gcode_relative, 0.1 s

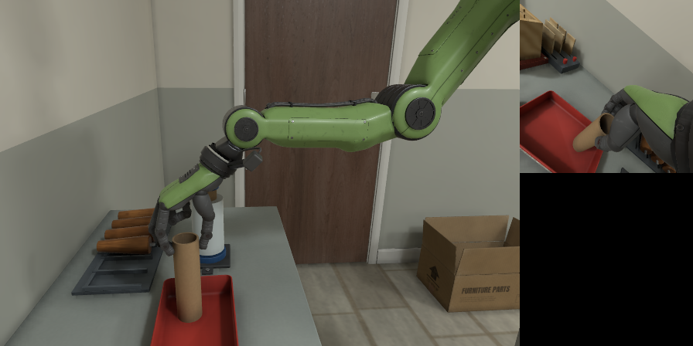R 656 -103 949, 0 0 -100, 99 12 0, 39, tips 15 19 125, 24 73 125, 6 73 125, -10 43 57. Camera 599 451 1251, -12 -95 -30, -99 12 1

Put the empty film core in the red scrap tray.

G91 G1 X0.3 Y-0.3 Z2.3 A0.0 B0.0 C0.0 S41.8
M100 (thumb) 0.1 -0.9 0.1
M100 (index) -0.1 2.2 0.1
M100 (middle) 0.0 2.1 0.1
